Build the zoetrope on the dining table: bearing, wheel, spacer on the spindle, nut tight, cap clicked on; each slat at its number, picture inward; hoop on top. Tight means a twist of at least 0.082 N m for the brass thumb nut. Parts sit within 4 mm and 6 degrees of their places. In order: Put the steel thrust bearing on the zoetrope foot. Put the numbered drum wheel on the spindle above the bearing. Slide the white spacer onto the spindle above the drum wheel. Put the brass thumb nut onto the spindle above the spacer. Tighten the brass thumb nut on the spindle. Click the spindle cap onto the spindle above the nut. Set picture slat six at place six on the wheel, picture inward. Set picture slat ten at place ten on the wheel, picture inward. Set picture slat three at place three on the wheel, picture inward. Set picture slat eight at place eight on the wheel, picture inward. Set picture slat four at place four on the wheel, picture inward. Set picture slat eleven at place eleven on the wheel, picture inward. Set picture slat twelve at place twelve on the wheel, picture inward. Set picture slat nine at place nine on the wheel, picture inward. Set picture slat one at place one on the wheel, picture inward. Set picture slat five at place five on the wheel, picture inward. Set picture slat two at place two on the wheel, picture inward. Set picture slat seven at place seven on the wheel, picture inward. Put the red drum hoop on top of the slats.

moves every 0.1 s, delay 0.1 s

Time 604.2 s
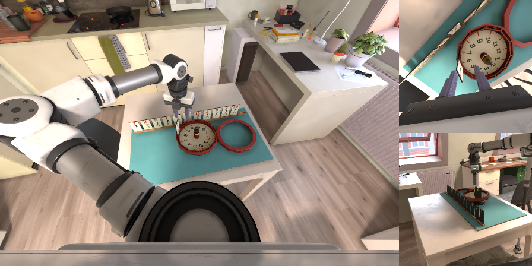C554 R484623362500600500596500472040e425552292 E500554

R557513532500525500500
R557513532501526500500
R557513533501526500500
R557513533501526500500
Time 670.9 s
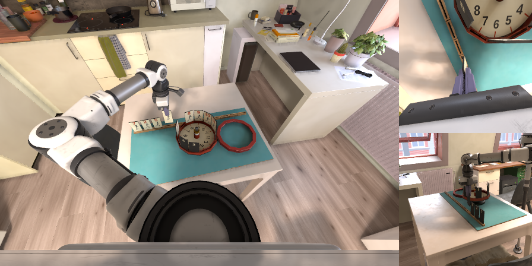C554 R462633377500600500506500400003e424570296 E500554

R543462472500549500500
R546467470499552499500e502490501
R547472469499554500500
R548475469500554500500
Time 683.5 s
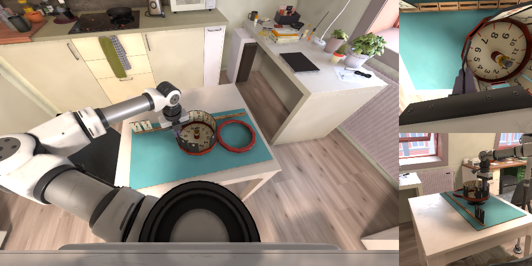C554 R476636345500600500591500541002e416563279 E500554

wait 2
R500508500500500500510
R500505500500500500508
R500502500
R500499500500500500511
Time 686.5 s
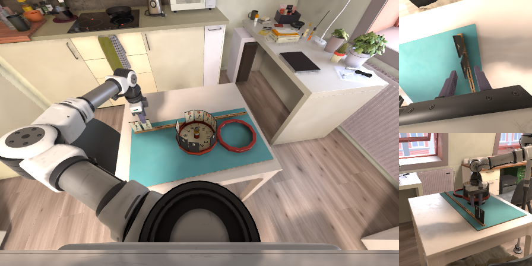C554 R430642373500600499478501598040e419566286 E500554

R500511500
hold
hold
hold
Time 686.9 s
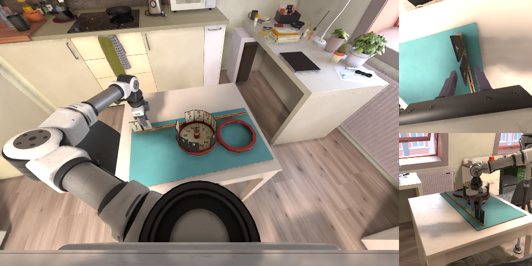C554 R430646373500600500479500598040e419569287 E500554

R500502501500500500484
R499503501500500500460
R499503501
hold
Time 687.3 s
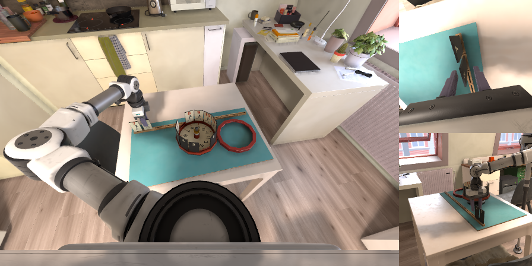C554 R430647374500600500479500598030e419569287 E500554

hold
hold
hold
R500498500
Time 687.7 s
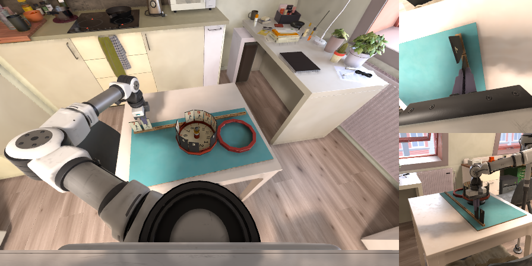C554 R430647374500600500479500598003e419569287 E500554

R500492500e499499497
R501483499500501500500
R506472497500506500500
R513463494500514500500
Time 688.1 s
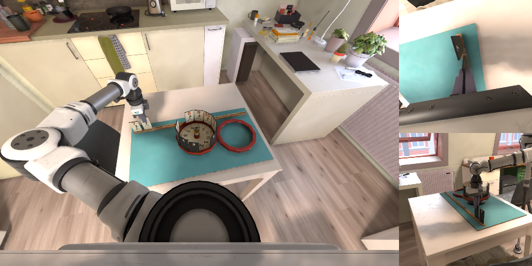C554 R431642373500600500480500598003e419568286 E500554

R524458487500527500500
R535458481500539500500
R543461476500547500500
R547465474499550499500
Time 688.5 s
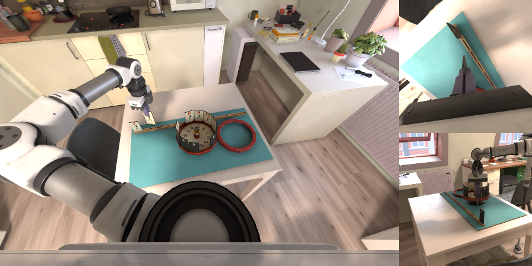C554 R442625367499600501524500597003e418559282 E500554

R549469474499552499500e499491492
R548472474499553499500
R548475474500553500500
R549476474500553500500
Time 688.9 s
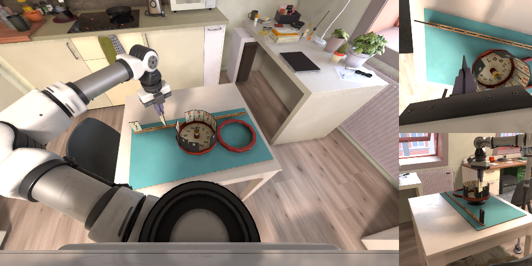C554 R462612356499600500585500553003e418554278 E500554

R549477474499553499500
R549479474499553499500
R549480474499552499500
R549482474500552500500e508504521
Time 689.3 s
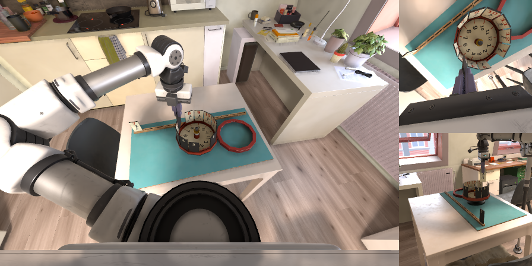C554 R483603345499600501598501478003e419551280 E500554

R547487475500551499500e510508525
R544495477499548499500e511509527
R535506481499538500500e510511525
R526517486500528500500e507513519
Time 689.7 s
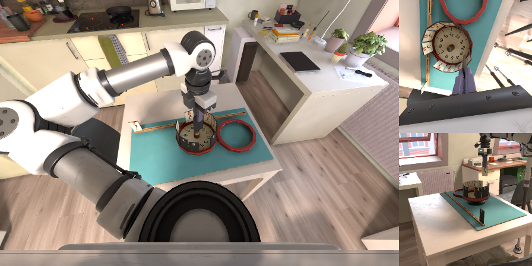C554 R502598334500600500559500419003e423553290 E500554

R515530492500516500500e503516512
R506540496500507499500e499522505
R502550499
R501553500
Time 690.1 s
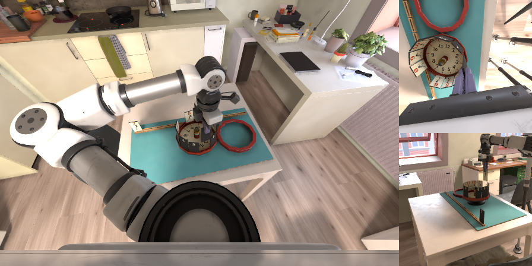C554 R507612331500600500541500409003e425560296 E500554

R500541500500500500500
R500525499
R500512500
R500504500
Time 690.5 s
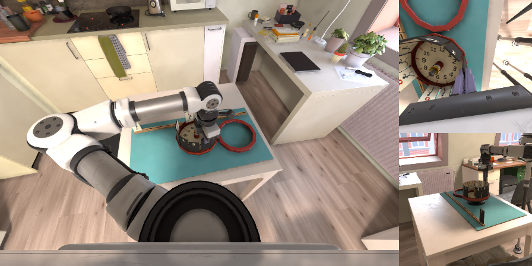C554 R507628331500600500541500409003e424569296 E500554

hold
hold
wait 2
R499501502
R498503503
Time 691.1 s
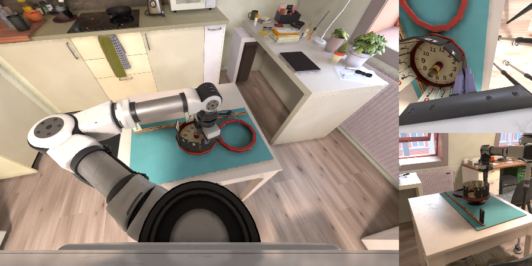C554 R507628331500600500541500409003e424569296 E500554

R499505502
R499505501500501500500
R500506500
R500506500
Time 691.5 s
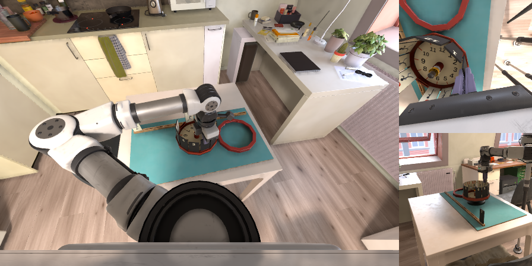C554 R507630332500600500540500409003e424570296 E500554

R500506500
R500505500
R500506500
R500508500
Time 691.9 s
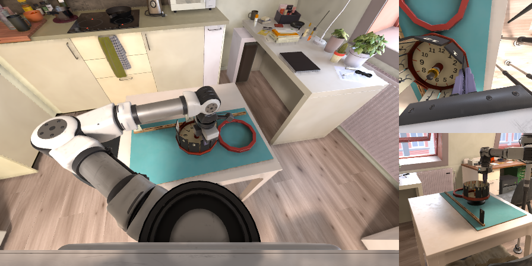C554 R507632332500600500540500408003e424571297 E500554

R500511500
R500513500
R500512500
R500512500
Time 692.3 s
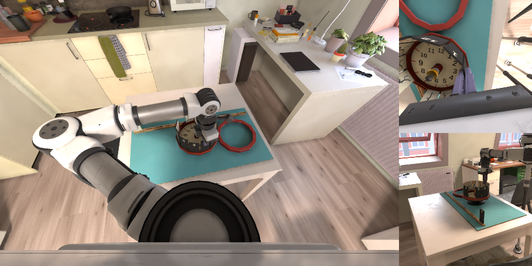C554 R507634333500600500540500408003e424572297 E500554

R500512500
R500512500
hold
hold
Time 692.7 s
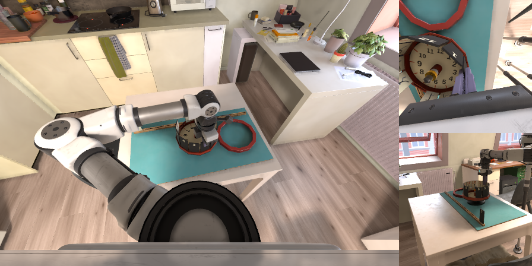C554 R507635333500600500540500408003e424572297 E500554

R500507499500500500510
R500504499500500500507
R500501500
R500499500499500500511
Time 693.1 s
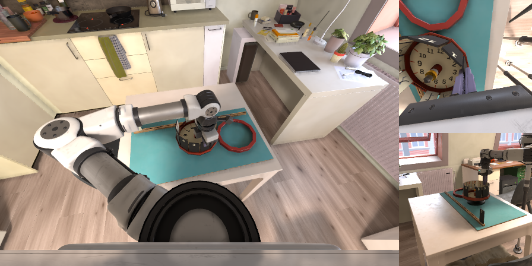C554 R507635332500600501540501408003e424572297 E500554

hold
hold
hold
R500498500500500500526
